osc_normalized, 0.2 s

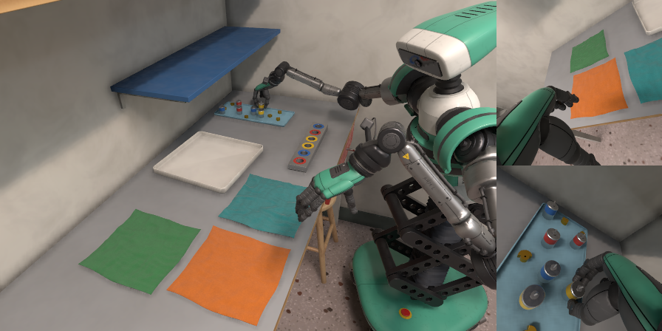R 633 -625 34, 1 0 -100, 81 -59 1, 26, tips 15 28 124, 24 69 125, 6 70 125, -10 40 65, -22 39 59. L 473 365 223, 0 0 -100, -100 0 0, 96, tips 15 12 123, 21 -106 124, 4 -106 125, -12 -107 122, -28 -104 102. Base. Camera 601 972 760, 6 -83 -56, -100 -4 -5

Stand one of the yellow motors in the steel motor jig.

[0.000, 0.000, 0.000, 0.000, 0.000, 0.000, 0.54, 0.000, 0.014, 0.000, 0.000, -0.015, 0.005, 0.000, -0.019, 0.004, 0.000, 0.000, 0.000, 0.000, 0.000, 0.000, 0.000, 0.000, 0.000, 0.000, 0.000, 0.000, -1.00, 0.000, 0.000, 0.000, 0.000, 0.000, 0.000, 0.000, 0.000, 0.000, 0.000, 0.000, 0.000, 0.000, 0.000, 0.000, 0.000, 0.000, 0.000]
